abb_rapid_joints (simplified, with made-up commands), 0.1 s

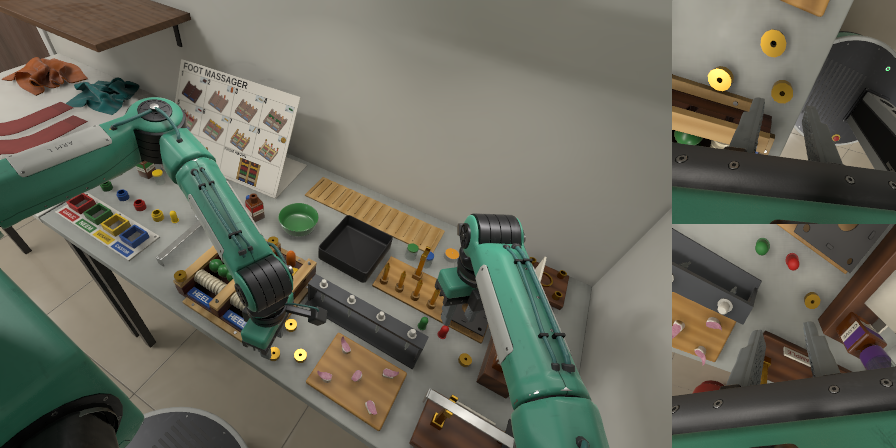R joints 94 60 -94 93 89 -94 -12, 603 -418 155, -5 -8 -99, 72 -70 2, 39. L joints 91 -3 -103 105 87 -77 32, 378 -140 69, 0 1 -100, -97 -23 0, 39. Torso joints 602. Base. Camera 149 -403 780, 59 36 -73, 58 -82 6
T_ROB_R: MoveAbsJ [93.5,59.6,-94.4,93.0,89.2,-93.7,-12.4], v10, fine, tool0;
T_ROB_R: g_MoveTo 38.8;
T_ROB_L: MoveAbsJ [90.8,-3.0,-103.2,105.2,87.1,-77.2,31.8], v10, fine, tool0;
T_ROB_L: g_MoveTo 38.5;
Set_torso [602.2];
Set_base [0.0,0.0,0.0];

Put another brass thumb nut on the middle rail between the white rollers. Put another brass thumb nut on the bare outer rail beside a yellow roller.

T_ROB_R: MoveAbsJ [91.8,61.0,-95.4,88.1,87.1,-91.4,-33.1], v400, fine, tool0;
T_ROB_L: MoveAbsJ [89.8,-2.9,-104.3,105.0,85.7,-76.1,32.2], v150, fine, tool0;
Set_base [0.0,-0.1,0.0];
